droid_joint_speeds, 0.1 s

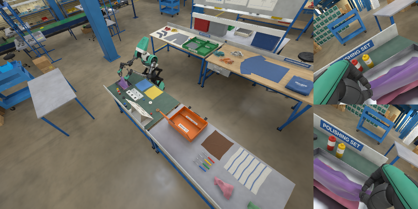R joints 53 27 -29 104 29 -83 37, 620 -127 140, 15 18 -97, 99 0 15, 0, tips 17 39 122, 17 54 123, 7 45 63, -10 43 56, -22 42 51. L joints 59 22 -36 98 28 -82 39, 632 70 143, 14 -18 -97, -99 7 -16, 0, tips 15 -35 125, 17 -50 125, 7 -45 63, -10 -43 56, -22 -42 51. Torso joints 199. Base. Camera 1342 1902 1656, -36 -52 -78, -72 68 -12

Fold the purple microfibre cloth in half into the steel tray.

[-0.19, 0.06, 0.00, 0.20, -0.05, 0.00, 0.08, 1.00, 0.000, 0.000, 0.000, 0.000, 0.000, 0.000, 0.000, 0.000, 0.000, 0.000, 0.000, 0.000, 0.000, 0.000, 0.000, -0.16, 0.07, 0.00, 0.18, -0.01, -0.04, 0.06, 1.00, 0.000, 0.000, 0.000, 0.000, 0.000, 0.000, 0.000, 0.000, 0.000, 0.000, 0.000, 0.000, 0.000, 0.000, 0.000, 0.000, 0.000, 0.000, 0.00]
